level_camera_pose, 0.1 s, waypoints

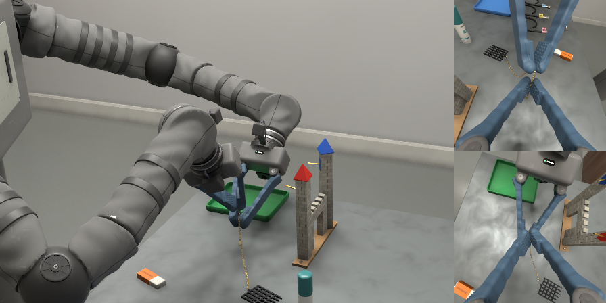R -28 689 1261, 28 82 50, 96 -25 -12, 0. L -25 739 1277, -39 58 -72, -88 0 48, 0. Camera 806, -3 42 91, 100 6 0
R493672565528582550596475488000 L494685569461558428412500548000

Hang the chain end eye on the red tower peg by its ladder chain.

R493673565 L494685569461558429413500548000
